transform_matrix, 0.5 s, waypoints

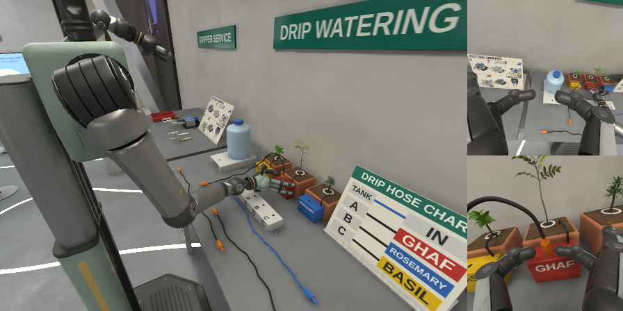R 673 -39 897, 99 0 -11, -1 -99 -13, 27, tips 0 -23 129, 23 92 137, 0 22 130, -23 93 137. L 364 458 1400, 85 -1 -53, 0 -100 2, 28, tips 0 24 129, 23 -102 129, 0 -22 131, -23 -102 129. Base. Camera 115 -714 1452, 38 80 -46, 90 -44 -3
right matrix: 0.106 -0.012 0.994 0.673 -0.130 -0.991 0.002 -0.039 0.986 -0.130 -0.107 0.897; gripper: 0.027; thumb: 0.000 -0.023 0.129; index: 0.023 0.092 0.137; middle: 0.000 0.022 0.130; ring: -0.023 0.093 0.137
left matrix: 0.531 0.000 0.847 0.364 0.019 -1.000 -0.012 0.458 0.847 0.022 -0.531 1.400; gripper: 0.028; thumb: 0.000 0.024 0.129; index: 0.023 -0.102 0.129; middle: 0.000 -0.022 0.131; ring: -0.023 -0.102 0.129
base: 0.000 0.000 0.000

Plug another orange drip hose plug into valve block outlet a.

right matrix: 0.105 -0.011 0.994 0.645 -0.130 -0.992 0.002 -0.040 0.986 -0.130 -0.105 0.913; thumb: 0.000 -0.024 0.129; index: 0.023 0.102 0.129; middle: 0.000 0.022 0.131; ring: -0.023 0.103 0.129
left matrix: 0.531 0.000 0.847 0.364 0.018 -1.000 -0.012 0.458 0.847 0.021 -0.531 1.400; index: 0.023 -0.103 0.129; middle: 0.000 -0.022 0.130; ring: -0.023 -0.103 0.129
